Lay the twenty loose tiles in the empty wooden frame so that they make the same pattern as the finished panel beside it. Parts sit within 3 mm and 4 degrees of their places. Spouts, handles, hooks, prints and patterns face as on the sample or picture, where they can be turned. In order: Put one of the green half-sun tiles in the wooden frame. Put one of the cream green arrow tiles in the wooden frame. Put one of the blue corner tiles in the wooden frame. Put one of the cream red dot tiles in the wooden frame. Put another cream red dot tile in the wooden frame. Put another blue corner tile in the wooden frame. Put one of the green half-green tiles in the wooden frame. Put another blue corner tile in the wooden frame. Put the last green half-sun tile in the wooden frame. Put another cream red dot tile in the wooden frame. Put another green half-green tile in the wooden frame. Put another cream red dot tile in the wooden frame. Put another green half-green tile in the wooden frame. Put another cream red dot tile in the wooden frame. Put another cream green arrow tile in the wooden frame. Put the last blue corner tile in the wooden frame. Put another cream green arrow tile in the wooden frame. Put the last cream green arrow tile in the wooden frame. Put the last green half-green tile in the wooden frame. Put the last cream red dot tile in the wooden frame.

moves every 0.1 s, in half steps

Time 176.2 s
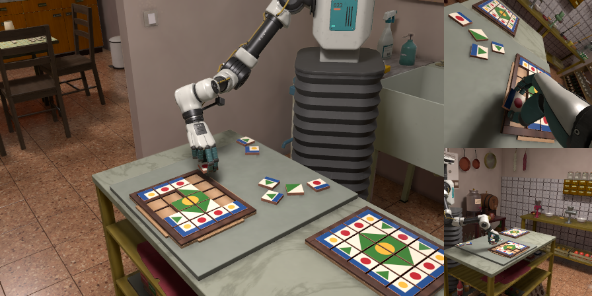C526 R483666555501600500540500408046t515517624i524578625m506578625r490541556l478541552e508620649

R520498412500480502500t501512498r500502499l500501499
R516500423500480502500
R515506435498482500500
R512512449498484500500
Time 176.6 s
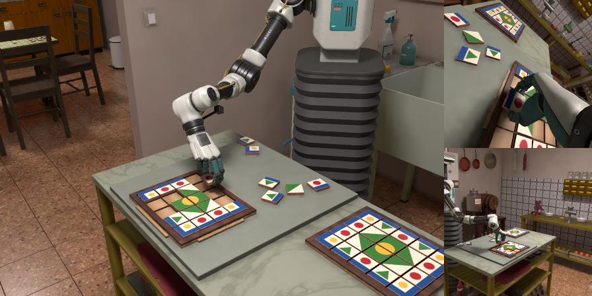C526 R486668540501600500552500415046t515517624i524578625m506578625r490543556l478542551e516615626

R510516463500486502500
R507514475500488502500
R506510485
R505506490498496500500
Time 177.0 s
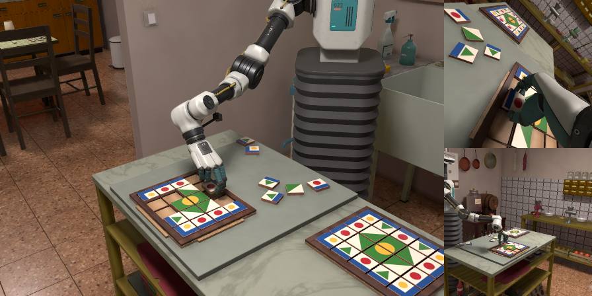C526 R487672534500600500558500419046t515517624i524578625m506578625r490543556l478542551e518609615

R505502494
hold
hold
R502496502
hold
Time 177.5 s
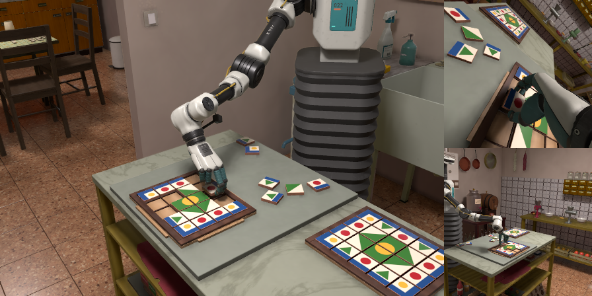C526 R487672534500600500559500419046t515517624i524578625m506578625r490543556l478542551e518607613

hold
hold
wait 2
R504494504
R503494506
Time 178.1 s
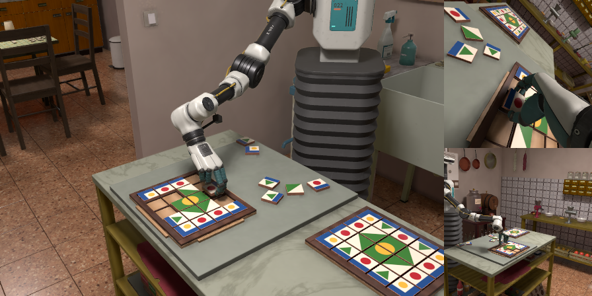C526 R487672534500600500559500419046t515517624i524578625m506578625r490543556l478542551e518607613

R503494506
hold
Rt502512498i499494499
hold
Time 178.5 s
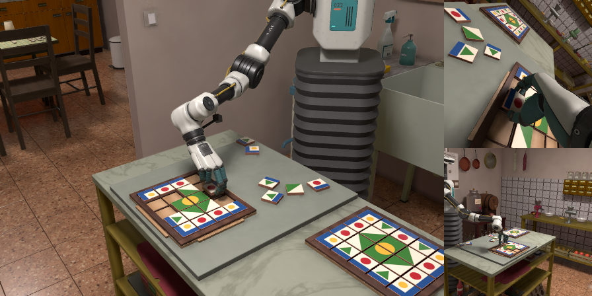C526 R487672534500600500559500419046t516517624i524578625m506578625r490543556l478542551e518608614

R504498502
R502502502
R502508504
R502510504
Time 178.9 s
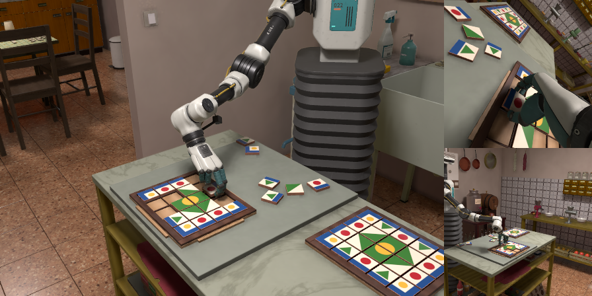C526 R487674534500600500559500419046t516517624i523578625m506577625r490543556l478542551e518607613

R504506502
R504500500
hold
R504496502
Rt500512498
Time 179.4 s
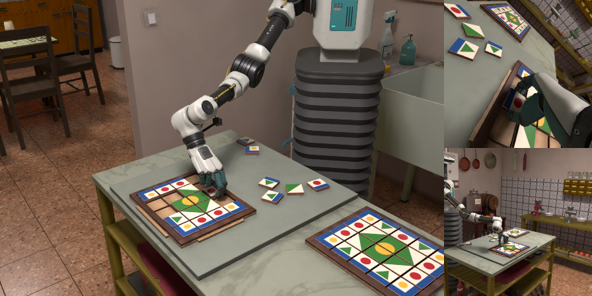C526 R487675534500600500559500419046t516517624i523578625m506577625r490543556l478542551e518607612

hold
hold
Rt500506500i500497500m500497499
Rt501500500i500501500m500499500
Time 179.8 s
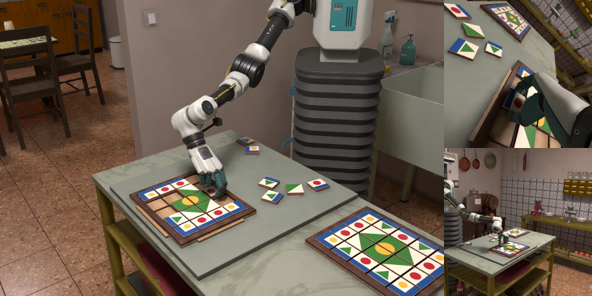C526 R487675534500600500559500419046t516516624i524578625m506578625r490543556l478542551e518607612

Rt500498500i500502500m500502500
Rt500496500i500504500m500504500
Rt500494500i500506500m500507500r500499502l500499501
Ri500504500m500505500r500496503l501497503
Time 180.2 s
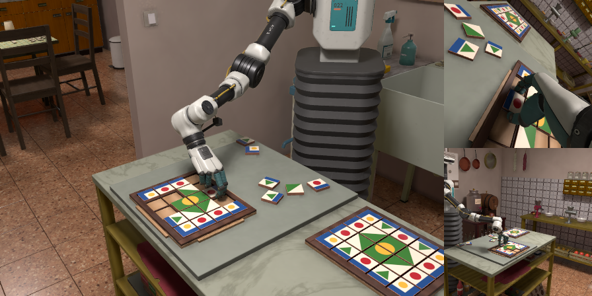C526 R487675534500600500559500419055t516512624i524582625m506582626r490543556l478542551e518607612

Rr500499505l500499504
Rt499499500r500499504l500499503
R502488502r500501505l501499505
R502472502
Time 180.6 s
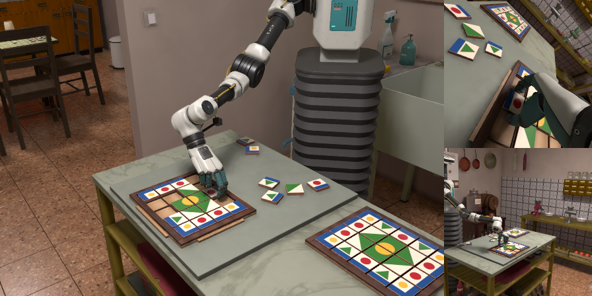C526 R487674534500600500559500419060t515509624i524584625m506585626r490541562l478539556e518607612

R508460505500498502500r500500503l501500504
R519456508500494500500r500500502l500500502
R536464516502490500500
R556474520500486500500r500499501
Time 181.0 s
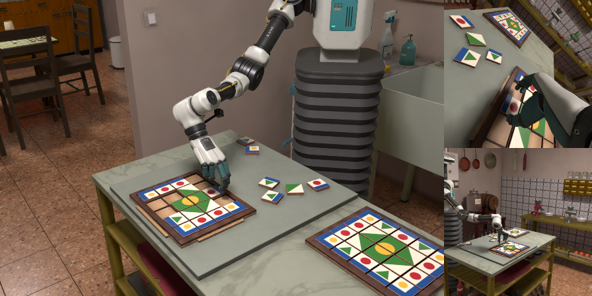C526 R490667535500600500561500421061t515509624i524584625m506585626r490541565l479539560e519611617

R576486526500484500500
R591494532500484500500
R599496535500484500500
R601498535500484498500
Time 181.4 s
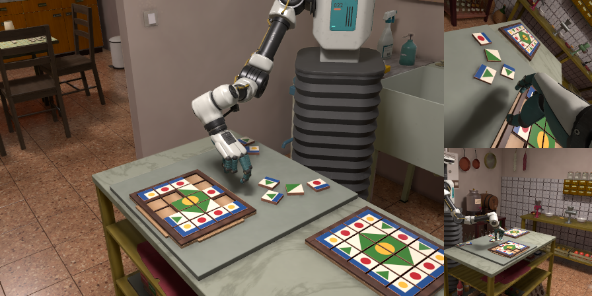C526 R507666541499600500570500428060t515509624i524584625m506585626r490540566l479539560e525622627

R593502530502484498500
R582510527502482500500
R568516522500484500500
R554518520500486500500
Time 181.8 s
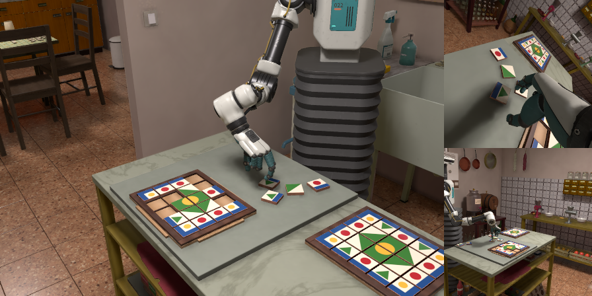C526 R523668546499600500578501437060t515509624i524584625m506585626r490540566l479539560e533629631

R543518515500488498500
R531516511500490500500
R523512509500494500500
R515508506500496500500
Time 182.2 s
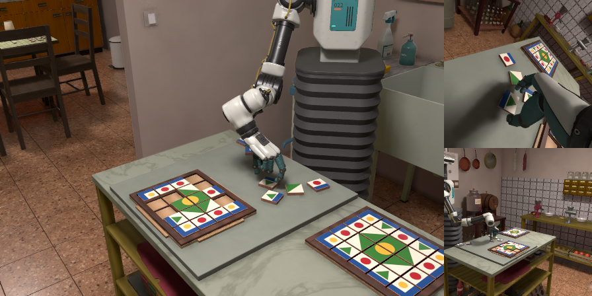C526 R530672549500600500582500442060t515509624i524584625m506585626r490540566l479539560e538631633

R508504503
hold
R504498502
hold
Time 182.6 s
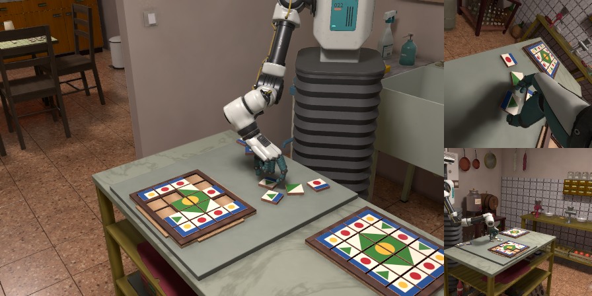C526 R531673549500600500582500443060t515509624i524584625m506585626r490540566l479539560e539631633

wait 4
R502498500
hold
R502498498
hold
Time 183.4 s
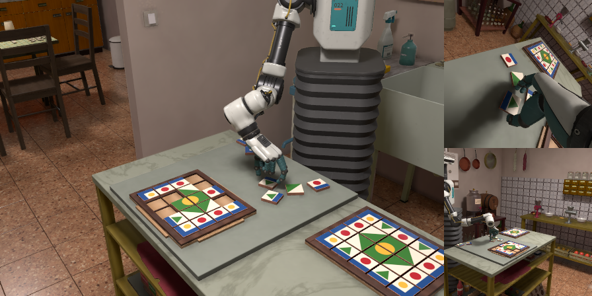C526 R531673549500600500582500443060t515509624i524584625m506585626r490540566l479539560e539631633

hold
hold
R502504502
R500510502
R502518502
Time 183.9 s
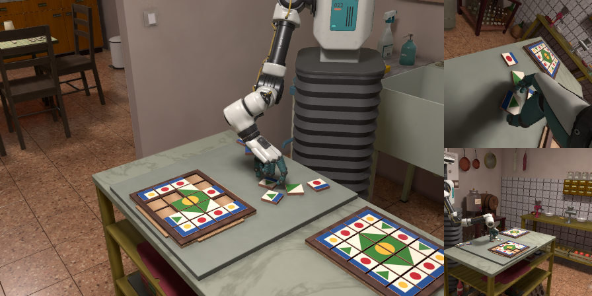C526 R531675549500600500582500443060t515509624i524584625m506585626r490540566l479539560e539631633

R502518502
R502514502
R502508500
hold
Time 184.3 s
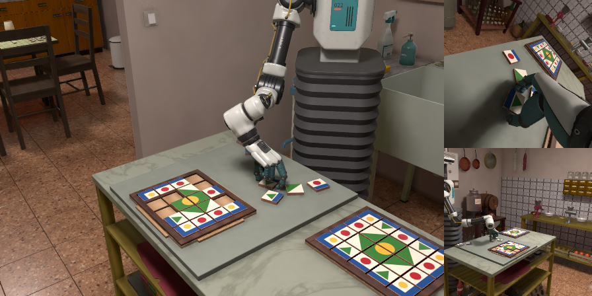C526 R531678549500600500582500443060t515509624i524584625m506585626r490540566l479539560e539631633

R502500500
hold
R502498502
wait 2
Rt500505500i500495500m500495500
hold
